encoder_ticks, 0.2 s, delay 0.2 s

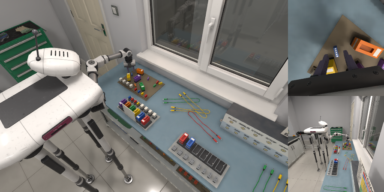R joints -63 98 103 74 79 79 -55, 793 282 64, 1 0 -100, 72 -69 0, 44. Torso joints 592. Base. Camera 6 -773 1127, 43 51 -75, 67 -73 -10
1334,3165,3225,2887,2942,2948,1419,44,592,0,0,2048

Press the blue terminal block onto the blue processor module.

1334,3160,3230,2890,2947,2940,1416,44,592,0,0,2048
